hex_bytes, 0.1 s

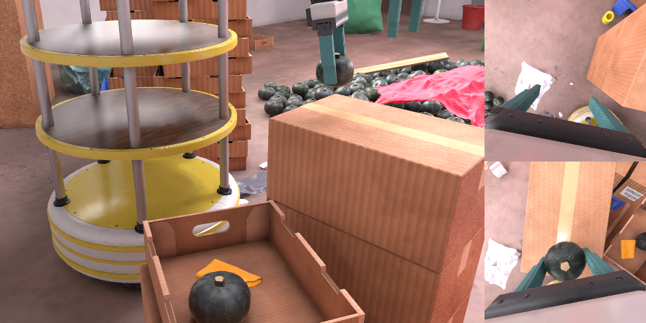R 194 239 967, 16 98 -7, -40 0 -92, 78. L 421 198 1268, 0 100 0, -69 0 -73, 110. Camera 898, 0 41 91, 100 0 0

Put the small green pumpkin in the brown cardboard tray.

7C08D97FC7F87FE81B60C7FF7FF800800800800000
